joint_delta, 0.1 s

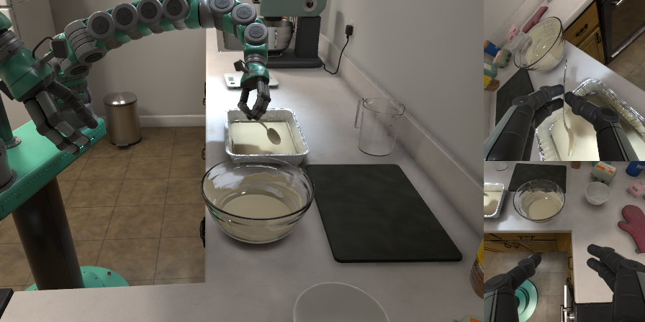R joints 70 1 -20 18 75 30 14, 598 -441 299, 56 15 -82, 34 -94 6, 70, tips 0 -44 146, 12 43 147, -12 43 147. L joints -31 16 25 7 21 31 -40, 776 44 147, 15 -75 -64, -82 27 -50, 0, tips 0 8 144, 12 -8 146, -12 -7 146. Camera 996 -954 597, -21 84 -51, 97 25 2

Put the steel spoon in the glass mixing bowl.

R500500500500500500500501t500500500i500500500m500500500 L506508491488530508620500t500493497i500508497m500506498
